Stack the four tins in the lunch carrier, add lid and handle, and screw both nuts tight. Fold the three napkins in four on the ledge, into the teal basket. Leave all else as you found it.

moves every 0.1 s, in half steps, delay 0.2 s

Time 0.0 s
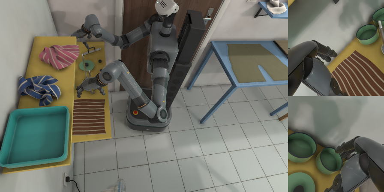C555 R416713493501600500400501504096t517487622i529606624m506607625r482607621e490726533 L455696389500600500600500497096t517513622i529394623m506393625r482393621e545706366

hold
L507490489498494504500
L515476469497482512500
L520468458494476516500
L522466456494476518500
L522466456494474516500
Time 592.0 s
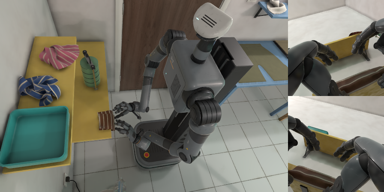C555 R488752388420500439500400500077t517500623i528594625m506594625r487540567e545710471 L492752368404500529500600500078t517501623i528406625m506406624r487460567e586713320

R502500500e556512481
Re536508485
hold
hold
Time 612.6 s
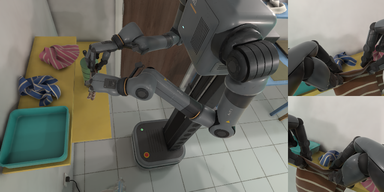C555 R465634377467579448413453484000t516534624i524549625m506548624r486543556e563643460 L468634358450579537587547516000t516464624i524450625m506450625r486457556e594642325

R504452456502500496500e439500482 L504452456500500496500
R504452456503500494500e436496478 L505452454500500496500
R506452456501500494500e432492479 L506454456501500494500
R506456460500500496500e431490483 L506456462
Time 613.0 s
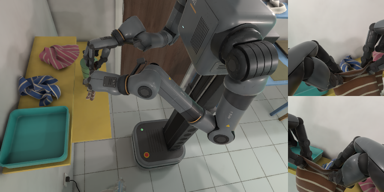C555 R466624368469580449412456484000t516534624i524549625m506548624r486543556e550643457 L469623349453580537588545516000t516464624i524450625m506450625r486457556e590640318

R502472476e455492489 L502470478500500498500
L501488494
hold
hold
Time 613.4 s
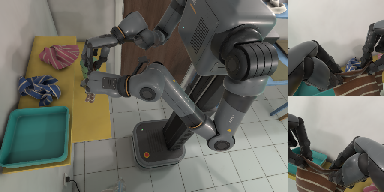C555 R467618363471581449411458484000t516534624i524549625m506548624r486543556e541641454 L470617344454581537589543517000t516464624i524450625m506450625r486457556e587639313

hold
hold
hold
hold
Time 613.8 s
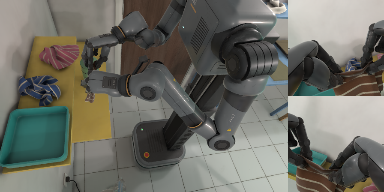C555 R467618363471581449411458484000t516534624i524549625m506548624r486543556e541641454 L470617344454581537589543517000t516464624i524450625m506450625r486457556e587639313

hold
hold
hold
hold
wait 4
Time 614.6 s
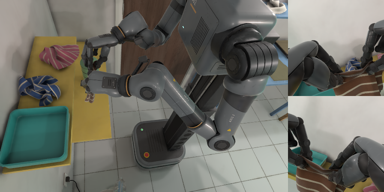C555 R467618363471581449411458484000t516534624i524549625m506548624r486543556e541641454 L470617344454581537589543517000t516464624i524450625m506450625r486457556e587639313

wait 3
R500494484500500498500e476494496 L502494484500500498500
R501488468e454488493 L501488466e495502506
R500486458500500498500e443482490 L500486456500500498500e480526576
R501484450e442480480 L501484448e460534623
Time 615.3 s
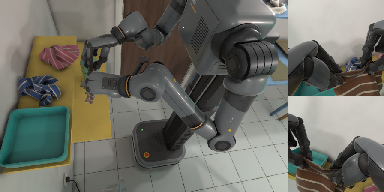C555 R467616360471581449411458484000t516534624i524549625m506548624r486543556e536640454 L471616341455581537589542517000t516464624i524450625m506450625r486457556e586639313

R501480446500500496500e439474470 L503482446500500496500e461516568
R502478442e431466469 L504478442e476496483
R502480436500500496500e424458472 L502478436500500496500e483490448
R497484431502500496500e424452472 L499484432500500496500e478490456
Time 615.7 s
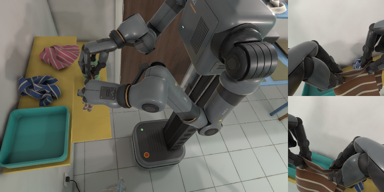C555 R467613349473582449410460484000t516534624i524549625m506548624r486543556e523634448 L471612330456582538590540517000t516464624i524450625m506450625r486457556e580643325

R490488435502500496500e430448473 L491490433500500496500
R486492440500500496500e434444473 L486490438500500496500
R485494448498500496500e444446474 L485492448500500496500
R489494469e466464483 L491494467
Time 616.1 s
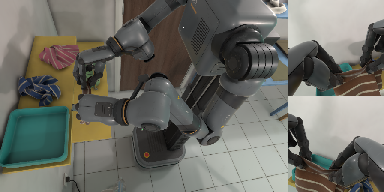C555 R466610334475583450409463484000t516534624i524549625m506548624r486543556e508623442 L470609315459583538591537517000t516464624i524450625m506450625r486457556e575640317

R497496488500498498500 L499496486500498498500
hold
hold
hold
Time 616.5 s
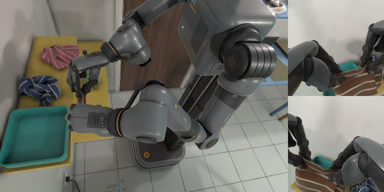C555 R465610329477583450408464483000t516534624i524549625m506548624r486543556e503619439 L469609311460583539592536518000t516464624i524450625m506450625r486457556e573639314

hold
hold
R498500502 L498500502
hold
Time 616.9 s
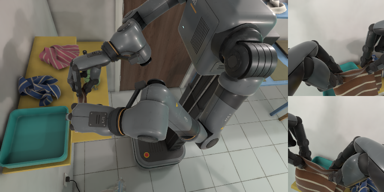C555 R465610330477583450408464483000t516534624i524549625m506548624r486543556e503619439 L469609311460583538592536518000t516464624i524450625m506450625r486457556e573639314

hold
L500500500
hold
hold
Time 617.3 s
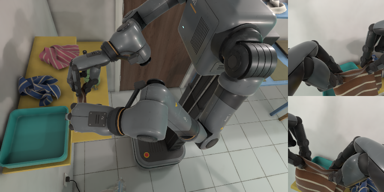C555 R465609330477583450408464483000t516534624i524549625m506548624r486543556e503619439 L469609311460583538592536518000t516464624i524450625m506450625r486457556e573639314

hold
R500500500
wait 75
R498500500 L500500500
R492506497500500496500 L492506497500500498500
R485512492501500494500 L485512492501500494500
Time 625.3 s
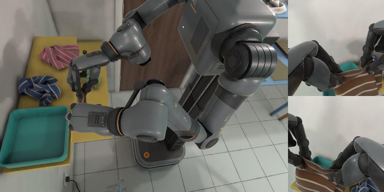C555 R465610330477583450408464483000t516534624i524549625m506548624r486543556e503619439 L469609311460583538592536518000t516464624i524450625m506450625r486457556e573639314

R479516492501500494500e492490497 L479516490501500492500
R479516492501500494500e486484501 L479516490501500492500
R479516492501500492500e484482500 L479516490501500494500
R479516492501500492500e484482498 L481516492501500494500
